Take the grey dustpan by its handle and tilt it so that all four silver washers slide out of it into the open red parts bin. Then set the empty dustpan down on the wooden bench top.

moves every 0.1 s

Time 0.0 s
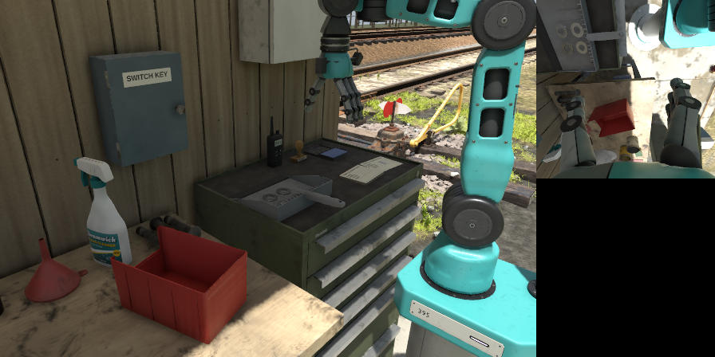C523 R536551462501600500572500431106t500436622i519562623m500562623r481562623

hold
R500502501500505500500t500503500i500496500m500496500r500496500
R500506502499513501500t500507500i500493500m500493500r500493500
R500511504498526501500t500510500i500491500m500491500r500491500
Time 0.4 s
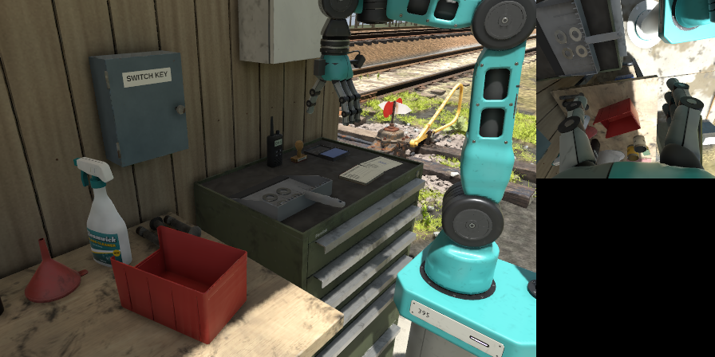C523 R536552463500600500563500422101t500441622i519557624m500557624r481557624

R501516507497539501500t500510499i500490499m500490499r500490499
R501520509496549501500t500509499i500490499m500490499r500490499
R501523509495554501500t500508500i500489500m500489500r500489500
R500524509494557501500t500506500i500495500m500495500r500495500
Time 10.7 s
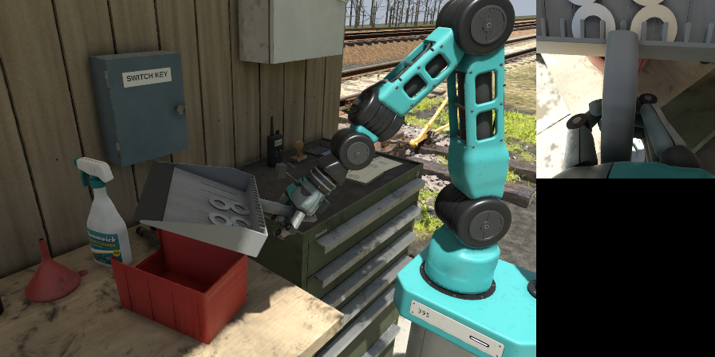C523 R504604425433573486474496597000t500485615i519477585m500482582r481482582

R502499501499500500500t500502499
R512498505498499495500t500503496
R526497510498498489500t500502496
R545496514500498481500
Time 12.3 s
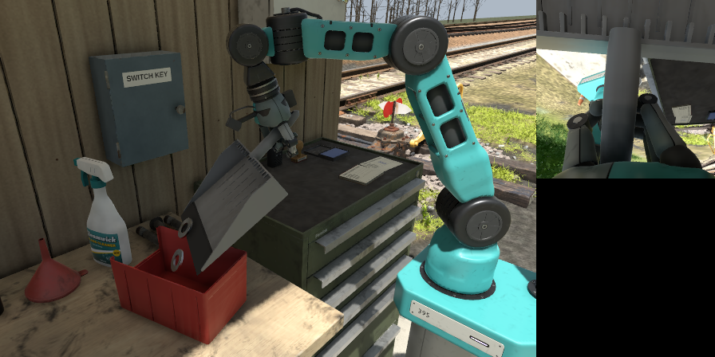C523 R511566439536593505458512590000t500486614i519477584m500482582r481482582

Rt500502496
Rt500501496
Rt500501496
R500499500t500501496
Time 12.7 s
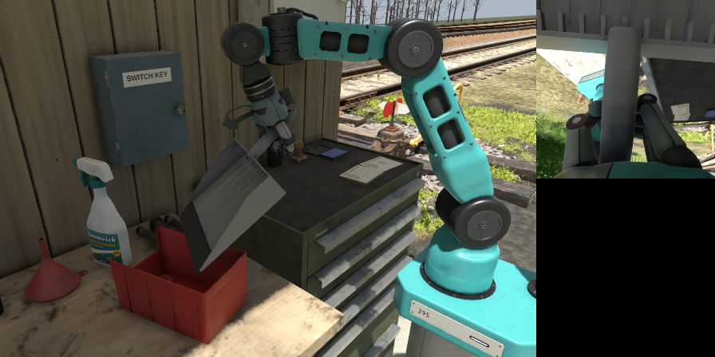C523 R510566439536593505458511590000t500488610i519477584m500482582r481482582

Rt500500496
hold
Rt500500497
Rt500499503
Rt500499505
R499500500t500499506
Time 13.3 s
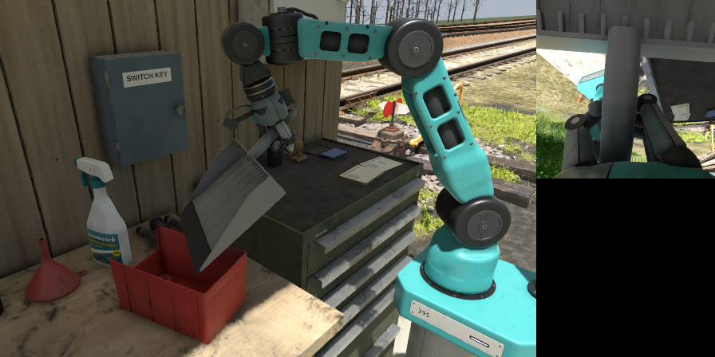C523 R510566439536593505458511590000t500487609i519477584m500482582r481482582

R495502496499500503500t500499505
R490505491499500506500t500499504
R483510484499500509500
R475515479498501512500t500501500
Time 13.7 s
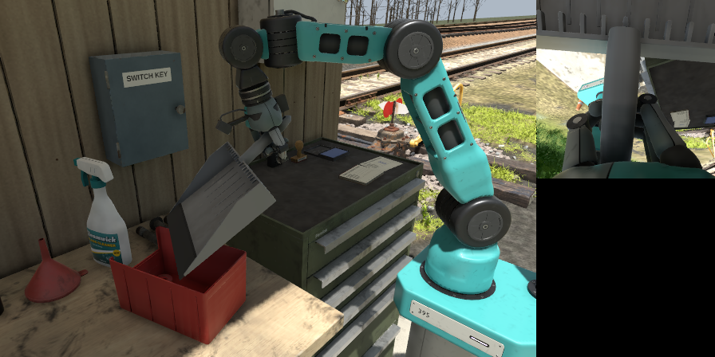C523 R505569435529596505457509590000t500486614i519477584m500482582r481482582

R467521472497502515500t500502498
R461524466497503517500t500503496
R457527462496503516500t500502496
R455527461495503515500t500501496
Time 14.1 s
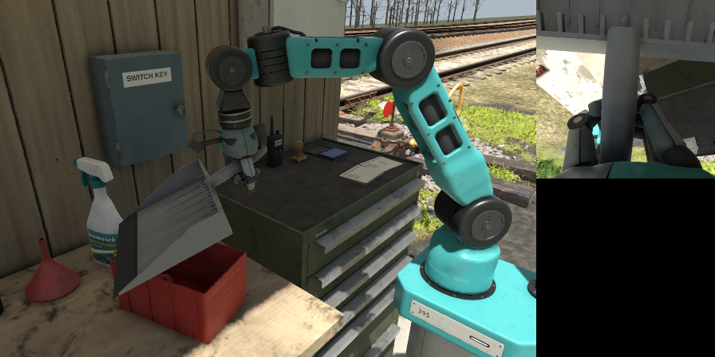C523 R488580421509600499459504591000t500489610i519477584m500482582r481482582

R454528460495504514500t500499497
R454527460495505514500t500497497
R454527459496506513500t500497497
R454526459497506512500
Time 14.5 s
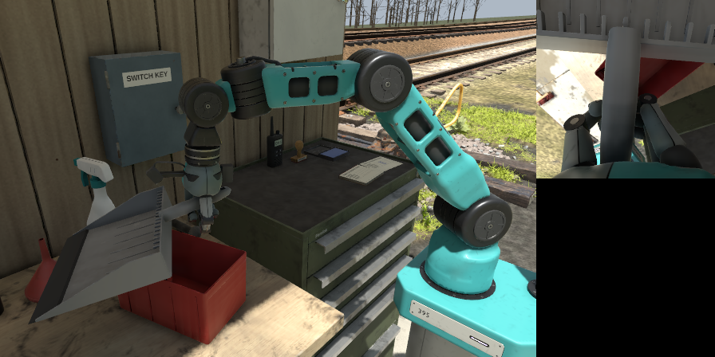C523 R469591404492600494465503594000t500487606i519477584m500482582r481482582

R454527458498506512500t500500503
R454528459498506512500t500501505
R458529462499506511500t500501506
R461529466499506511500t500500505
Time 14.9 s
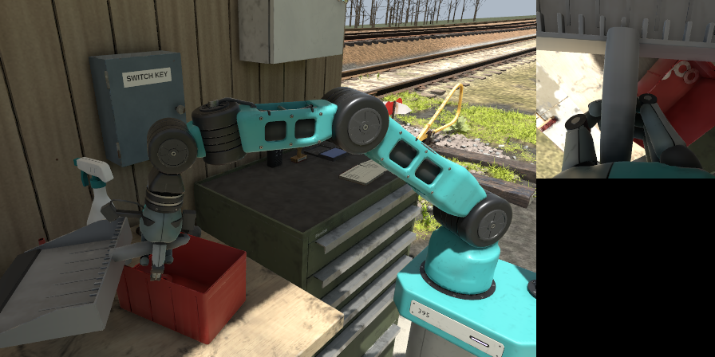C523 R451603387478597494473500596000t500487611i519477584m500482582r481482582

R468526473499505510500
R474524478499505508500t500500502
R480519484499504507500
R486516488499503506500t500502499
